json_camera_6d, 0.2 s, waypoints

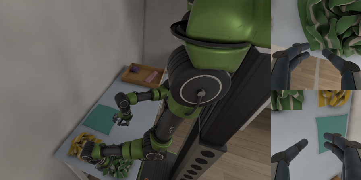R -113 226 906, -42 56 71, -83 -55 -6, 34, tips 0 -26 146, 12 25 147, -12 25 146. L -185 493 813, -8 74 67, 98 18 -7, 26, tips 0 22 145, 12 -21 147, -12 -21 147. Base. Camera 1760, 0 -75 -66
{"right": {"position": [-0.113, 0.226, 0.906], "rotation": [-0.357, 0.614, -0.704, -0.832, -0.552, -0.059], "gripper": 0.034, "thumb": [0.000, -0.026, 0.146], "index": [0.012, 0.025, 0.147], "middle": [-0.012, 0.025, 0.146]}, "left": {"position": [-0.185, 0.493, 0.813], "rotation": [0.172, -0.650, 0.740, 0.981, 0.177, -0.072], "gripper": 0.026, "thumb": [0.000, 0.022, 0.145], "index": [0.012, -0.021, 0.147], "middle": [-0.012, -0.021, 0.147]}, "base": [0.000, 0.000, 0.000]}

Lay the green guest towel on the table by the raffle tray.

{"right": {"position": [-0.113, 0.226, 0.906], "rotation": [-0.357, 0.614, -0.704, -0.832, -0.552, -0.059], "gripper": 0.034, "thumb": [0.000, -0.026, 0.145], "index": [0.012, 0.025, 0.147], "middle": [-0.012, 0.025, 0.146]}, "left": {"position": [-0.182, 0.493, 0.813], "rotation": [0.189, -0.648, 0.738, 0.981, 0.156, -0.115], "gripper": 0.030, "thumb": [0.000, 0.023, 0.145], "index": [0.012, -0.022, 0.147], "middle": [-0.012, -0.022, 0.147]}, "base": [0.000, 0.000, 0.000]}
